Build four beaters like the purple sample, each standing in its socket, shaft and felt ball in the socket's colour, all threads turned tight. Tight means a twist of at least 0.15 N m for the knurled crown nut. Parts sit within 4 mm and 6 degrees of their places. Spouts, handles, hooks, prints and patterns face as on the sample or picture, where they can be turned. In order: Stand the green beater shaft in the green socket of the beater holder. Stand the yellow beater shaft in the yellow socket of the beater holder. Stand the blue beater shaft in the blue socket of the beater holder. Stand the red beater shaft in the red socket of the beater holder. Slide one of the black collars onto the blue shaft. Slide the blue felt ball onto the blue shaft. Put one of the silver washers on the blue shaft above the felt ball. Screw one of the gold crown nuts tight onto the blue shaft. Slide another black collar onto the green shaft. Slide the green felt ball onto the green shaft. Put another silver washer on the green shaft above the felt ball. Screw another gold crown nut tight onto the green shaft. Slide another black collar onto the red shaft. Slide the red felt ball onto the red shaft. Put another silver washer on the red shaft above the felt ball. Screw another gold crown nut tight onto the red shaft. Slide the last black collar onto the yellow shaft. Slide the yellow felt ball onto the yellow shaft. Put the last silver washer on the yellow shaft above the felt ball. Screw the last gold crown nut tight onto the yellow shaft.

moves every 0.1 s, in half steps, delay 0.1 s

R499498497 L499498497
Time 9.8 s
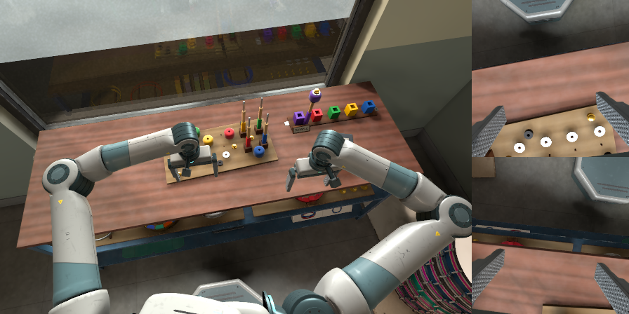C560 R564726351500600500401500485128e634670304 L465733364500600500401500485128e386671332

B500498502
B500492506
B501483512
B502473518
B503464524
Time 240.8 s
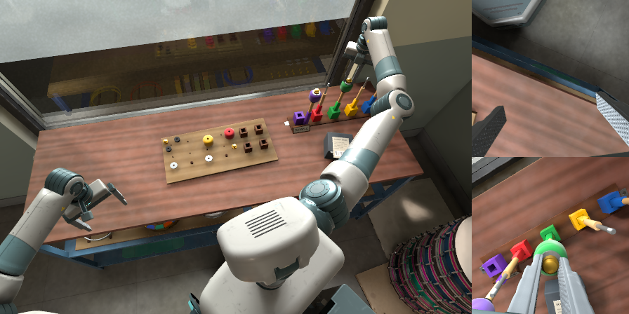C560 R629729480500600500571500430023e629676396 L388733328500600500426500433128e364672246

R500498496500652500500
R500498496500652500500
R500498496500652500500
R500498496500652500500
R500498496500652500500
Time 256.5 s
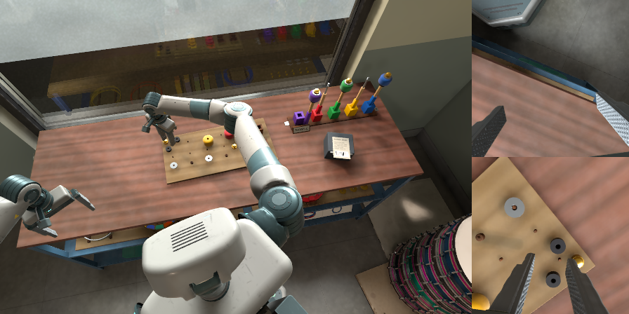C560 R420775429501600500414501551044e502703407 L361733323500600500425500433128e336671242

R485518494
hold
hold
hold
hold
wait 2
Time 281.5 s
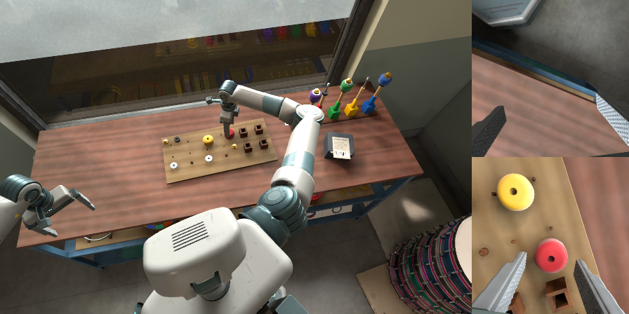C560 R493777448499600500525500597068e567704405 L361733323500600500425500433128e336671242

hold
hold
hold
hold
R500520500
R500540500
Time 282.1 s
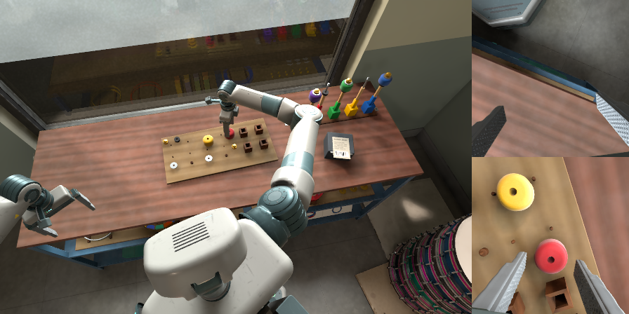C560 R493778449499600500525500597068e567704405 L361733323500600500425500433128e336671242

R500556500501500498500
R498554499
R498542499
R499530497
R501520498
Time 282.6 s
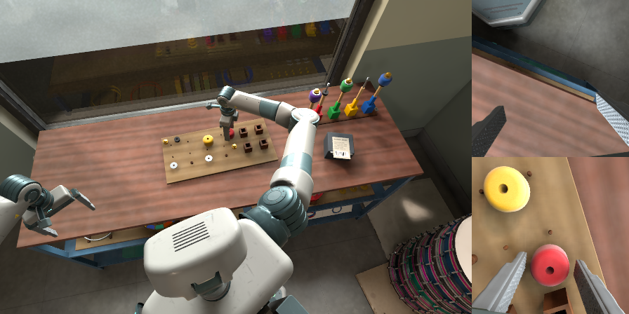C560 R492787449500600500525500597068e565708405 L361733323500600500425500433128e336671242

hold
R501504498
hold
R499498497500500500478
hold
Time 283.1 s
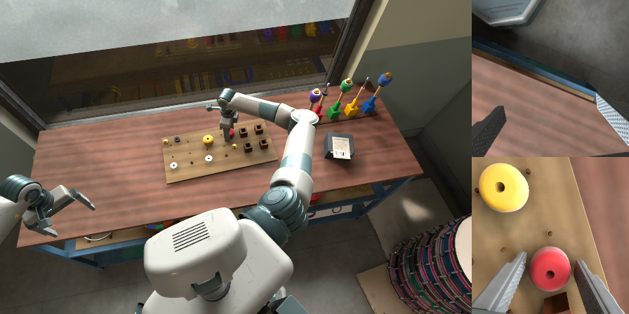C560 R493789449500600500525500597050e565709405 L361733323500600500425500433128e337671242

hold
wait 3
R501476498500494500500
R504452500500488500500
R517416505500476500500
R532392511500468500500
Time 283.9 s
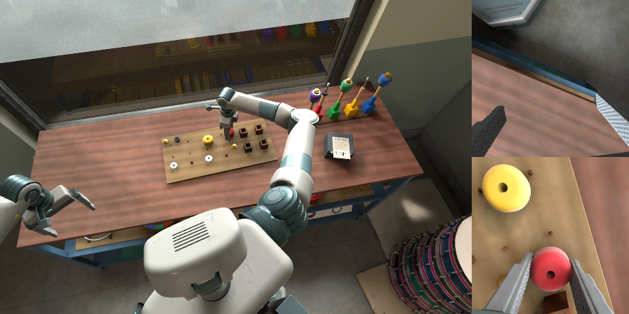C560 R493785449500600500522500598050e566706405 L361733323500600500425500433128e336671242

R552380517500462500500
R569380522500460500500
R583386525500460500500
R593392527500460500500
R601396528500460500500
